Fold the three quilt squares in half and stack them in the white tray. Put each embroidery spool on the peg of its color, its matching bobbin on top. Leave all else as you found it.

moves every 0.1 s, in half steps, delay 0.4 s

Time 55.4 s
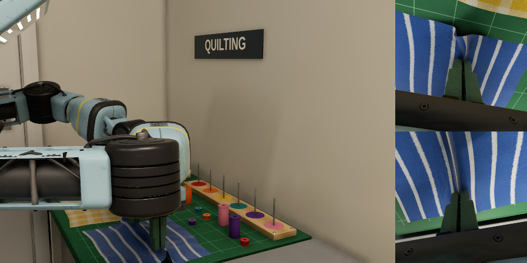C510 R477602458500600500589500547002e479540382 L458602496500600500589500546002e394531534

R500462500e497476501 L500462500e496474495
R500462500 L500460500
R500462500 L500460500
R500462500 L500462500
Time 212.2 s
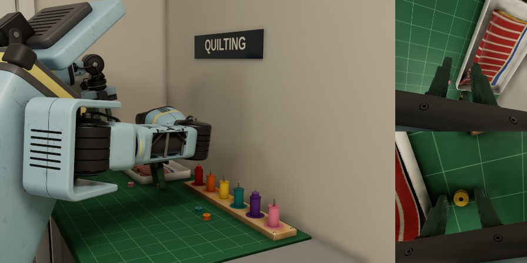C510 R468606583512599506546500411038e494553510 L416561620515598509583483553028e343520577

hold
R500500500500500500495
hold
R500500500500500500495
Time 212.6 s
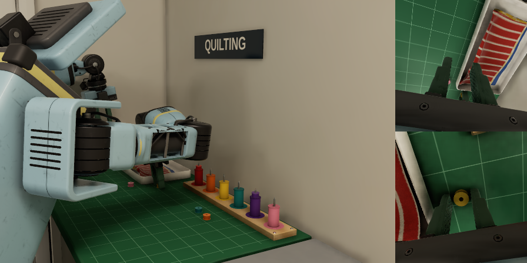C510 R468606583512599506547500412028e494553510 L416561620515598509583483553028e343520577

hold
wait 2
R500484500
R500464500
R500446500
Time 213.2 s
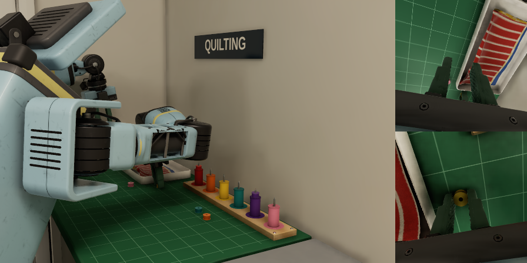C510 R468606583512599506547500412019e494553510 L416561620515598509583483553028e343520577

R501436498
R502428497
R506426494e504460498
R521434485e516460489
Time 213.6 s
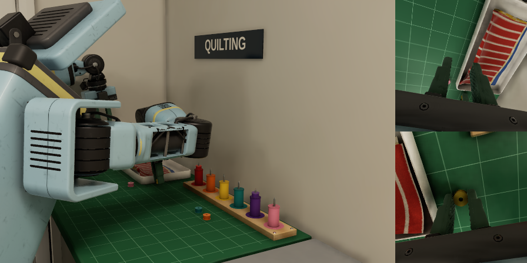C510 R468603583512599507547500412019e494551510 L416561620514599509583483553028e343520577

R536446473
R549468462
R557482458
R559496454
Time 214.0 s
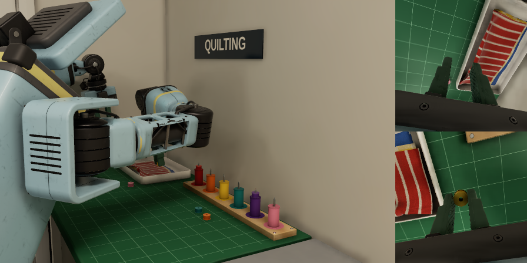C510 R469585581512599507547500412019e495544510 L415561620515598509583483553028e343520577

R562500454
R562502454
R561500455e540498447
R561500455e537496448
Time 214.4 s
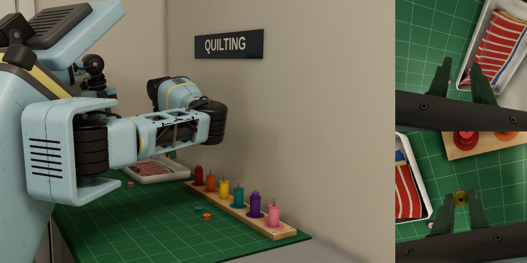C510 R480579573512599507547501412019e503540503 L416561620515598509583483553028e343521577

R560500453e535502444
R563502452e532504445
R561498455e528500447
R559502454e526502448
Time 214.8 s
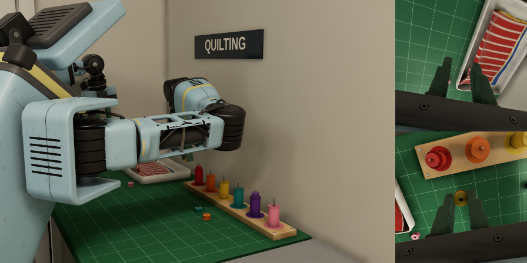C510 R492579564512599507547500412019e513541491 L416561620515599509583483553028e343520577

R561500455
R553500460
R543504468499502502500
R526512481
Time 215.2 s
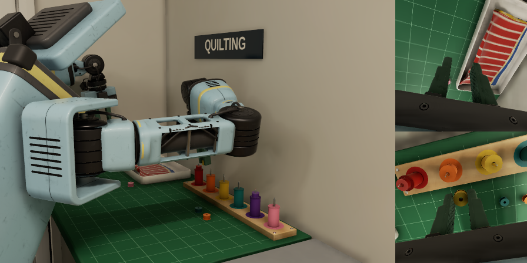C510 R505579553513599507547500412019e520542479 L416561620514599509583483553028e343521577

R511520490
R504514498
hold
hold
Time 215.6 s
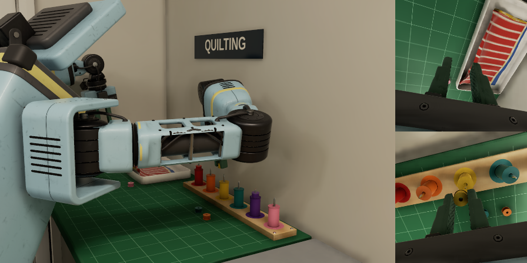C510 R516579545512599507546500411019e524542468 L416561620515598509583483553028e343521577

hold
R500504500
R500506500
R500506500
R500506500
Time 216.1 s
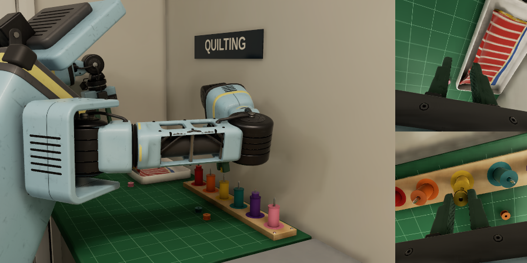C510 R518582544512599506546500411019e525543467 L415561620515598509583483553028e343521577

R500508500
R500510500
R500510500
R500510500
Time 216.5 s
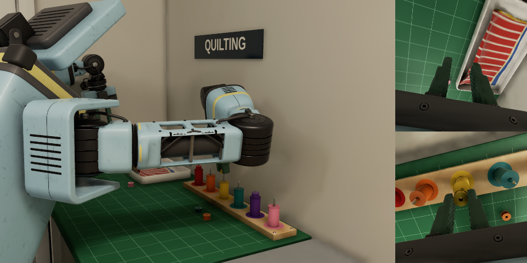C510 R518583544512599506546500411019e525544467 L416561620515598509583483553028e343521577

R500512500
R500512500
R500512500
R500512500
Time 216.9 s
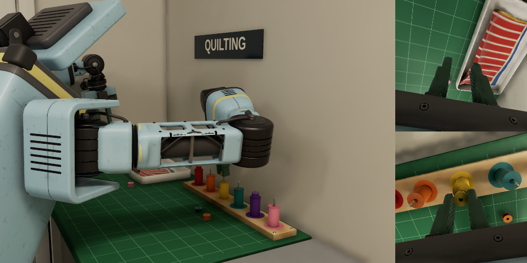C510 R518585544512599506546500411019e525545467 L416561620515598509583483553028e343521577

R500510500
R500508500
hold
hold
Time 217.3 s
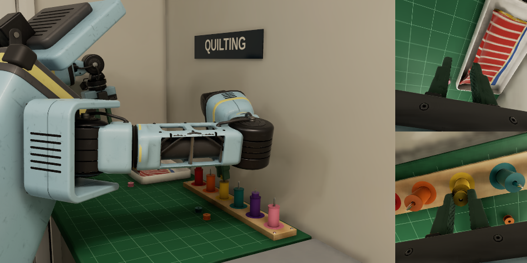C510 R518588544512599506546500411019e525546466 L416561620515598509583483553028e343521577

hold
R500500500500498500518
hold
R500500500500500500500
hold
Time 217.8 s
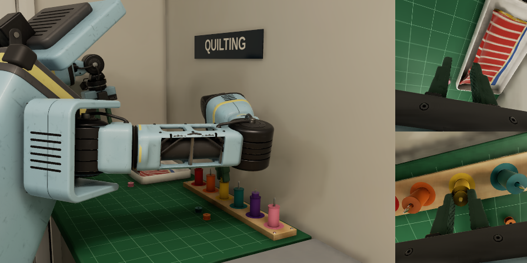C510 R518589544512599506546500411019e525546466 L416561620515598509583483553028e343521577

hold
hold
R488496493
R473492486
R463488479e503490492
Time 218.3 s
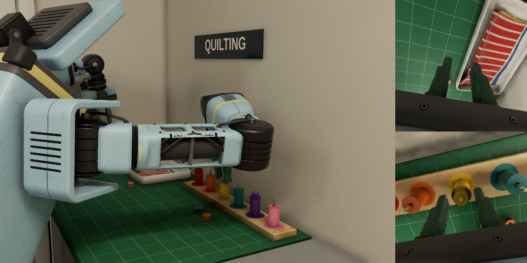C510 R518589544512599506547500412037e525546466 L416561620515598509583483553028e343521577

R456488473
R455500463
R459516456
R464526452
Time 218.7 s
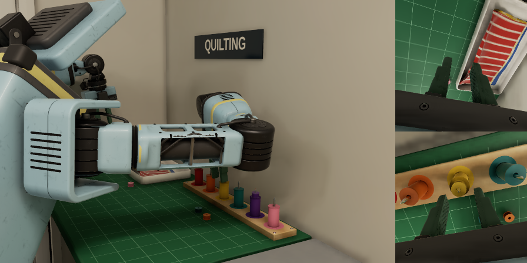C510 R514588542512599507547500412037e525546465 L416561620515599509583483553028e343521577

R467532454
R472542461
R479550470
R489550484
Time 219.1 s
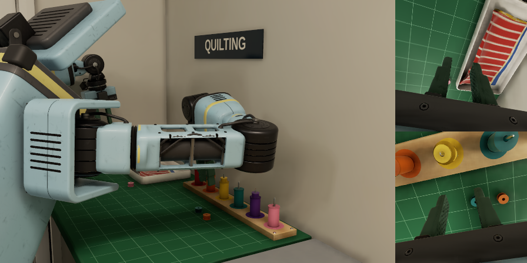C510 R506588535513599507547500411037e526546461 L415561620515598509583483553028e343521577

R497546493e500508493
R500532500
R500520500
R500514500
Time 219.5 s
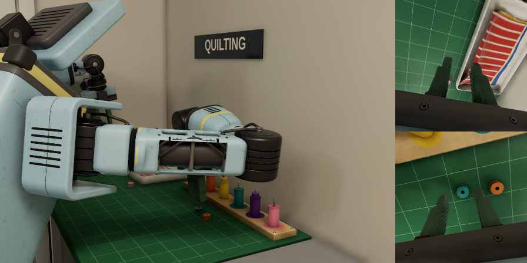C510 R499599526513599507547500412037e527549455 L416561620515598509583483553028e343521577

R500508500
R500504500
hold
hold
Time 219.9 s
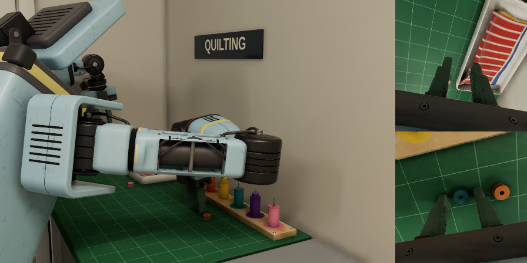C510 R499604526513599507547500412037e527551454 L416561620515598509583483553028e343520577

R500500500500500500495
hold
hold
R500500500500500500495
hold
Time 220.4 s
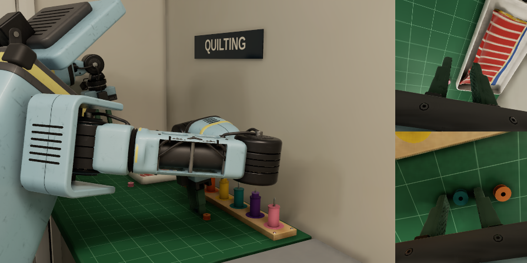C510 R499606526513599507547500412037e527552454 L416561620515599509583483553028e343520577

R500500500500500500495
hold
R500500500500500500495
hold
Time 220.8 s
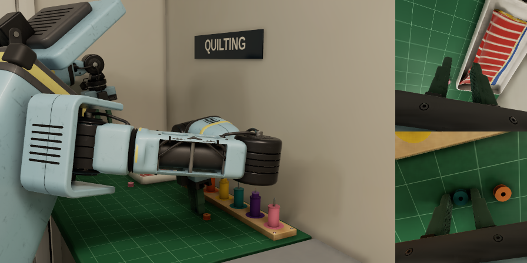C510 R499606526513599507547500412027e527552454 L416561620515598509583483553028e343520577

R500500500500500500495
hold
hold
hold
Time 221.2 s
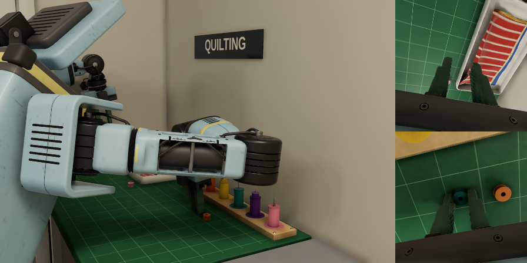C510 R499606526513599507547500412020e527552454 L416561620515598509583483553028e343520577

hold
R500484500
R500466500
R500450500
R500438500
R503430502
R508430503
R522436502
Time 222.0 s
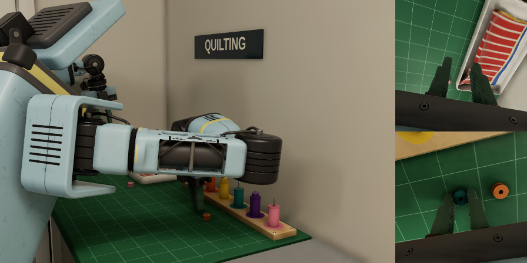C510 R499602526513599507547500412019e527550454 L416561620514599509583483553028e343520577

R539444501
R557462500
R567480502e503490480
R572492505e502492482
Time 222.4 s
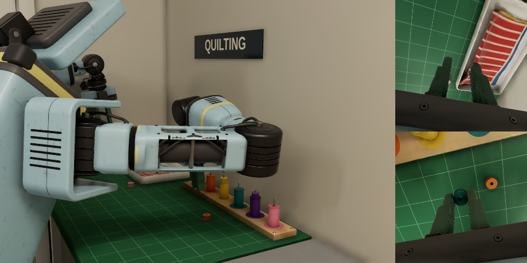C510 R500590526513599507547500412019e527546455 L416561620515598509583483553028e343520577

R572498502e502496482
R563504501e501498487
R553506502
R532512501
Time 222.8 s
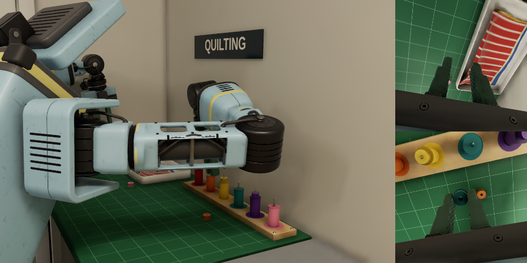C510 R511579526512599506547500412019e527543452 L416561620515598509583483553028e343520577

R513518501
R503514499
hold
hold
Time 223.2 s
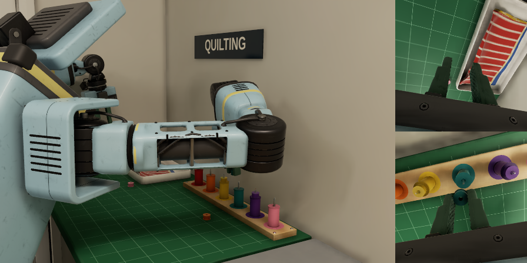C510 R525579526512599506547500412019e528542449 L416561620514599509583483553028e343520577

hold
R500502500
R502506501
R502508501
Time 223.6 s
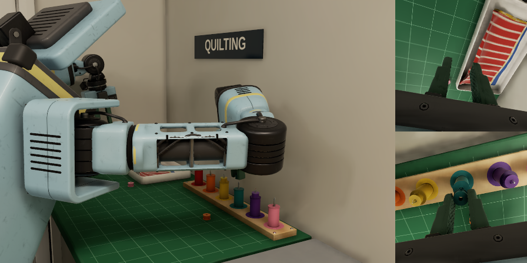C510 R527582526513599506547500412019e528543448 L415561620515598509583483553028e343520577

R500508500
R498508499
R500508500
R500510500
R500512500
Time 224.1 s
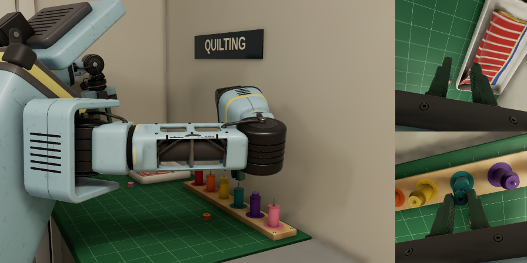C510 R527583526513599506547500412019e528544448 L416561620515598509583483553028e343520577

R500512500
R500510500
R500510500
R500512500
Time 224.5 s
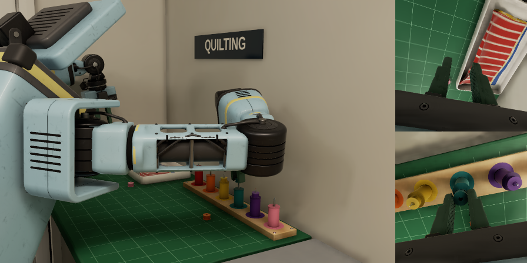C510 R527585526513599506547500412019e528544448 L416561620515598509583483553028e343520577

R500510500
R500508500
hold
hold
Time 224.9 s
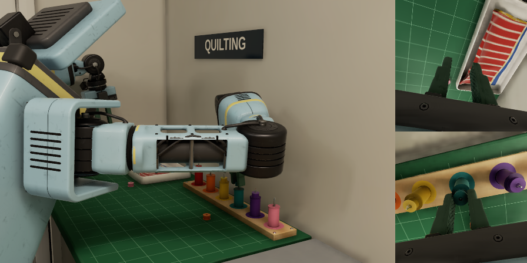C510 R527587526513599506547500412019e528545448 L416561620515598509583483553028e343520577

hold
R500500500500500500518
hold
hold
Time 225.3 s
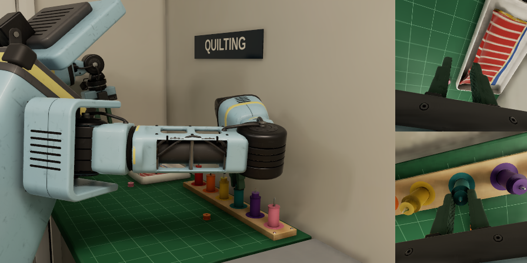C510 R527589526513599506547500412019e528546448 L416561620515598509583483553028e343520577

hold
hold
hold
R488496493
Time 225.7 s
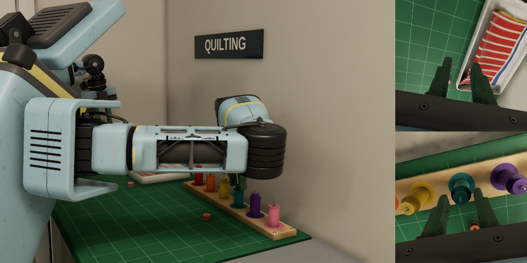C510 R527589526513599506547500412037e528546448 L416561620515598509583483553028e343520577

R475492487
R463488479
R455488474
R450502471
R449516468
R452526468
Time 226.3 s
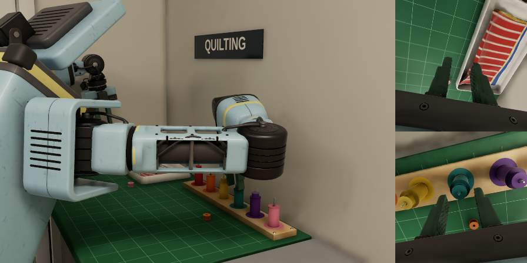C510 R524588525513599506547500412037e528545447 L416561620514599509583483553028e343520577

R454530469
R462540474
R472550480
R484552488e499504494
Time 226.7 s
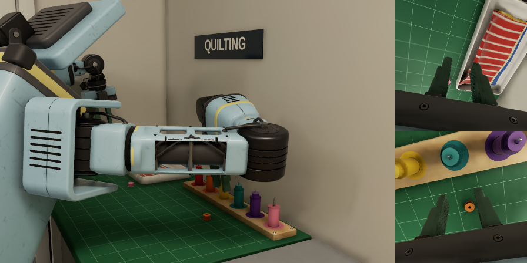C510 R515588520513599507547500412037e528545443 L415561620515598509583483553028e343520577

R495546497e500504496
R500530500
R500520500
R500512500
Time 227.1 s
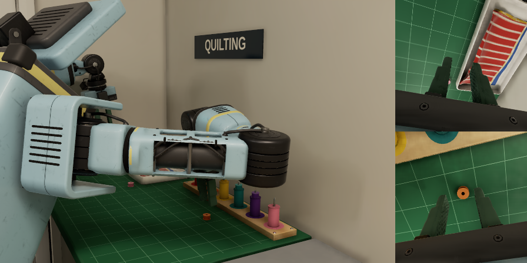C510 R505597513513599507547500412037e528548440 L415561620515598509583483553028e343520577

R500508500
R500506500
hold
R500500500
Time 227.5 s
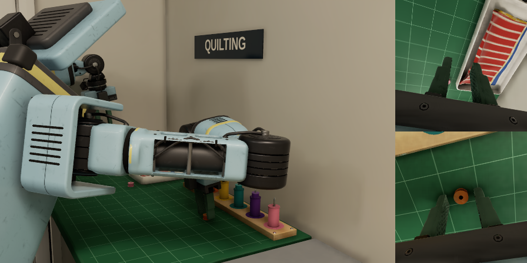C510 R505604513513599506547500412037e528549439 L416561620515598509583483553028e343521577

R500498500500500500495
hold
R500500500500500500495
hold
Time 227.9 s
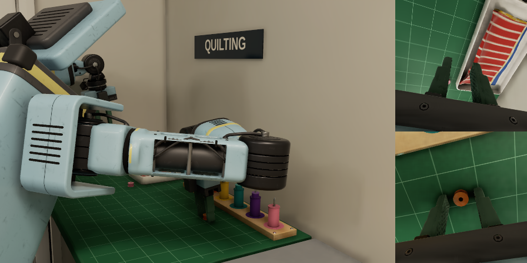C510 R505606513513599506547500412037e527549439 L416561620515598509583483553028e343521577

R500500500500500500495
hold
R500500500500500500495
hold
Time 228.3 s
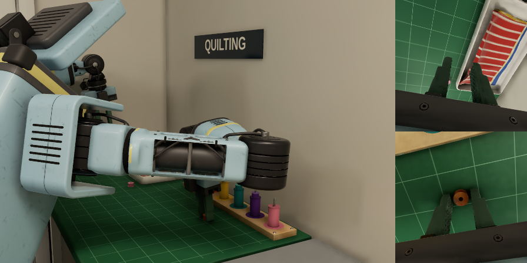C510 R505606513513599506547500412028e527549439 L416561620515598509583483553028e343521577

R500500500500500500495
hold
hold
hold
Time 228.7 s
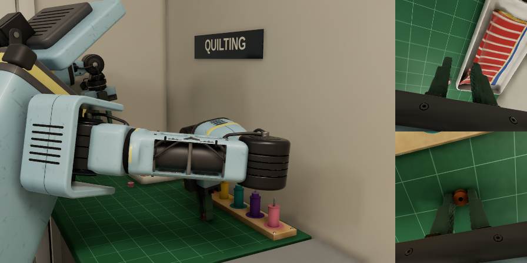C510 R505606513513599506547500412020e527549439 L416561620515598509583483553028e343521577

R500484500
R500464500
R500446500
R502434501
R501428506
R502426513
R502434532
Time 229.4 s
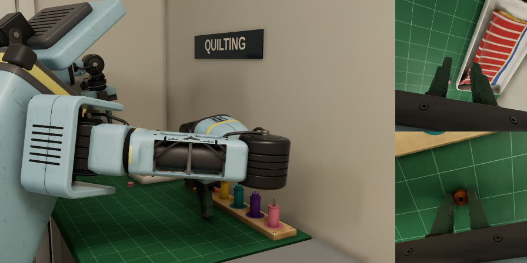C510 R505602513513599506547500412019e528548439 L416561620514599509583483553028e343521577

R503448552
R504470566e495486568
R506486574
R506496577
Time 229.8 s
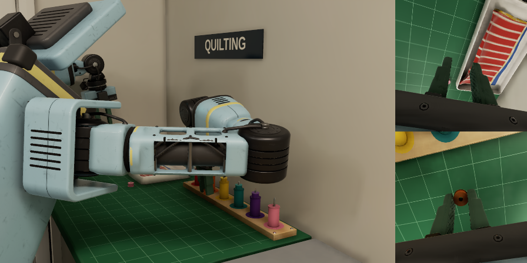C510 R505589514513599507547500412019e528545441 L416561620514598509583483553028e343521577

R507500580
R505502579
R505500579
R506500577501500498500
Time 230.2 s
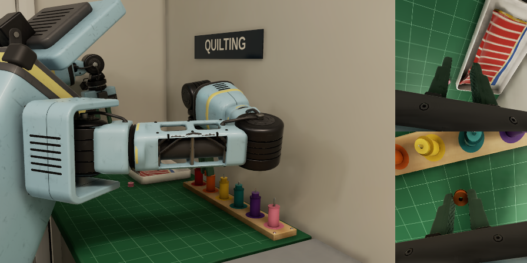C510 R506579527512599506547500411019e527542455 L416561620514598509583483553028e343520577

R506500577e475490560
R504500569
R506500555
R503512533
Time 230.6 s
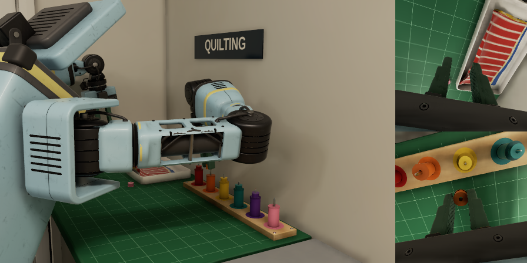C510 R507579542512599506546500411019e523543471 L416561620514599509583483553028e343520577

R500520514
R501516503
hold
hold
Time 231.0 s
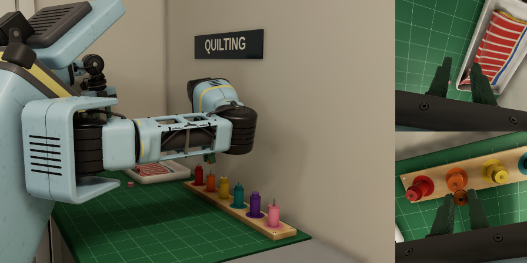C510 R509579559512599506546499411019e518541483 L415561620514599509583483553028e343520577

hold
R502502501
R502504501
R500506500
